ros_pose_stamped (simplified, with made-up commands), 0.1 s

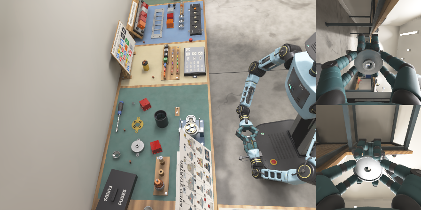R 370 101 646, 14 99 2, -99 14 0, 45, tips 19 -31 116, 19 30 117, -19 31 117, -19 -31 117. L 372 103 646, 1 -100 0, 0 0 100, 48, tips 19 33 130, 19 -32 131, -19 -32 131, -19 34 131. Base. Camera 779 821 2124, 7 -60 -80, -98 9 -16
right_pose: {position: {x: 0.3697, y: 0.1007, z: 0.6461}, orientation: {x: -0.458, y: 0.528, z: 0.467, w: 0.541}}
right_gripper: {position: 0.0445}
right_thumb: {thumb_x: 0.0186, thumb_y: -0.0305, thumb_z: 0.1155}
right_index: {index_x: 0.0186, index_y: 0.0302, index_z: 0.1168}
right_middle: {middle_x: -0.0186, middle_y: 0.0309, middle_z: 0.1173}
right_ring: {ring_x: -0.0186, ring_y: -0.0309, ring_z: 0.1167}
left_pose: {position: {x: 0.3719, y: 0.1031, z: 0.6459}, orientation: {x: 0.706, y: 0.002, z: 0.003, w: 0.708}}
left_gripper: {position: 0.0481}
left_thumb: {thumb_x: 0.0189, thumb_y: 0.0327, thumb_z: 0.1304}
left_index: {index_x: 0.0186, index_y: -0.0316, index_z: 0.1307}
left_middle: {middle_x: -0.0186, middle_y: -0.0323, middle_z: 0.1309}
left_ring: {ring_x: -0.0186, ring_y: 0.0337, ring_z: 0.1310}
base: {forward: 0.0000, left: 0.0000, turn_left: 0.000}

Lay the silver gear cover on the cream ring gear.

right_pose: {position: {x: 0.3697, y: 0.1007, z: 0.6464}, orientation: {x: -0.458, y: 0.528, z: 0.467, w: 0.542}}
right_gripper: {position: 0.0507}
right_thumb: {thumb_x: 0.0186, thumb_y: -0.0351, thumb_z: 0.1190}
right_index: {index_x: 0.0186, index_y: 0.0336, index_z: 0.1202}
right_middle: {middle_x: -0.0186, middle_y: 0.0344, middle_z: 0.1212}
right_ring: {ring_x: -0.0186, ring_y: -0.0350, ring_z: 0.1208}
left_pose: {position: {x: 0.3720, y: 0.1031, z: 0.6456}, orientation: {x: 0.706, y: 0.002, z: 0.003, w: 0.708}}
left_gripper: {position: 0.0331}
left_thumb: {thumb_x: 0.0185, thumb_y: 0.0182, thumb_z: 0.1276}
left_index: {index_x: 0.0186, index_y: -0.0109, index_z: 0.1259}
left_middle: {middle_x: -0.0186, middle_y: -0.0098, middle_z: 0.1250}
left_ring: {ring_x: -0.0186, ring_y: 0.0108, ring_z: 0.1252}
base: {forward: 0.0001, left: 0.0000, turn_left: 0.000}
